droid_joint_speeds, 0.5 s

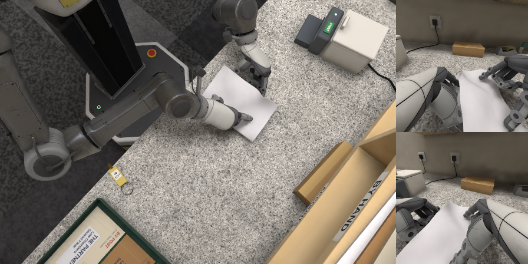R joints 25 28 -65 113 5 -58 89, 506 49 36, -6 53 -85, 100 8 -2, 73, tips 9 -10 133, 17 112 134, 7 47 80, -11 43 71. L joints 19 52 -70 117 -14 -46 125, 498 121 15, 13 -61 -79, -97 -25 4, 67, tips 9 6 134, 17 -107 136, 7 -47 79, -11 -43 70. Torso joints 850. Camera 623 -233 953, -15 17 -97, 75 66 -1

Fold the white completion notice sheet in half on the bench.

[0.00, 0.00, 0.00, 0.00, 0.00, 0.00, 0.00, 0.30, 0.000, 0.000, 0.000, 0.000, 0.000, 0.000, 0.000, 0.000, 0.000, 0.000, 0.000, 0.000, -0.05, 0.18, 0.05, 0.11, -0.02, 0.08, 0.06, 0.31, 0.000, 0.008, 0.000, 0.000, -0.008, -0.001, 0.000, 0.000, 0.002, 0.000, 0.000, 0.000, 0.000]
